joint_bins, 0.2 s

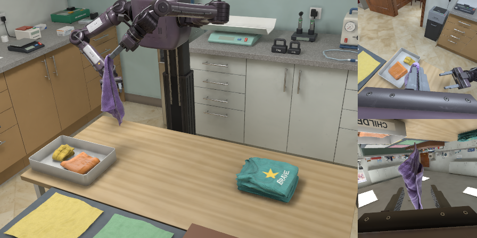R joints 47 52 -99 112 40 -7 50, 510 -22 227, 75 66 -1, -66 75 0, 60. L joints 111 48 -94 87 -50 28 -96, 627 98 460, 35 -68 -64, -89 -45 0, 3. Torso joints 822. Base. Camera 1874 1092 985, -77 -43 -47, -46 89 -5

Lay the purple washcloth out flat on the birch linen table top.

132 123 132 124 119 121 132 127 128 128 128 128 128 128 128 8 128 128 128 128
